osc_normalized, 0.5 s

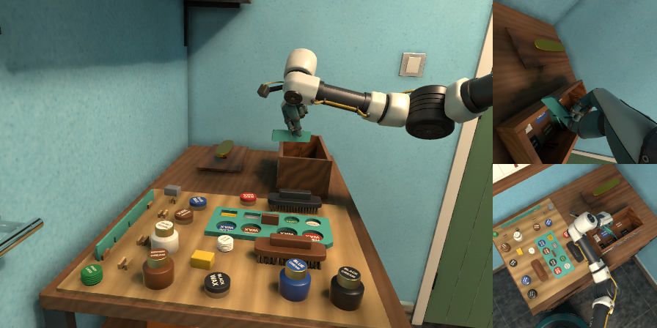R 344 -703 176, -35 -7 -93, 16 -99 2, 1, tips 15 39 125, 23 55 125, 6 55 126, -10 43 57, -22 41 52. Base. Camera 601 241 395, -11 -94 -32, -99 10 5

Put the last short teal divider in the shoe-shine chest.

[-0.208, 0.023, -0.021, -0.009, 0.009, -0.493, 1.00, 0.000, 0.000, 0.000, 0.006, 0.004, 0.004, 0.000, 0.000, 0.000, 0.000, 0.000, 0.000, 0.000, 0.000, 0.000, 0.000, 0.000, 0.000]
